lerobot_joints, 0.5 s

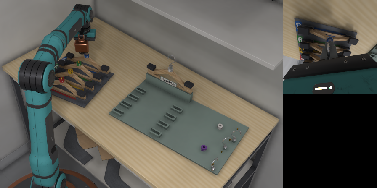R joints -16 6 94 0 79 170, 692 182 148, 0 0 -100, 44 -90 0, 4. Camera -613 -798 1376, 65 32 -69, 46 -89 3
{"j1.pos": -16.1, "j2.pos": 5.8, "j3.pos": 94.4, "j4.pos": -0.1, "j5.pos": 79.4, "j6.pos": 170.1, "grip.pos": 4}

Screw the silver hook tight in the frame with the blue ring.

{"j1.pos": -16.1, "j2.pos": 6.0, "j3.pos": 94.5, "j4.pos": -0.1, "j5.pos": 79.3, "j6.pos": 169.8, "grip.pos": 51}
